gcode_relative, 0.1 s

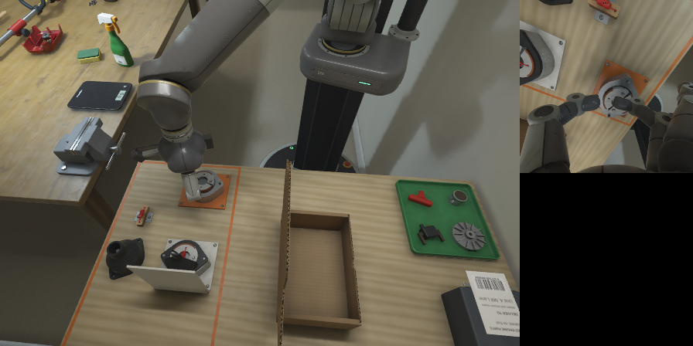R 586 -231 938, 6 1 -100, -79 -61 -5, 19, tips 0 -22 158, 30 119 161, 0 21 160, -30 120 161. Camera 872 70 1522, -53 -22 -82, -38 93 -1

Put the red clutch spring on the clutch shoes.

G91 G1 X9.7 Y-9.7 Z2.0 A-1.5 B-2.1 C6.4 S15.3
M100 (thumb) 0.0 1.3 -0.6
M100 (index) 0.0 -2.9 2.8
M100 (middle) 0.0 -1.9 -1.8
M100 (ring) 0.0 -1.4 1.2
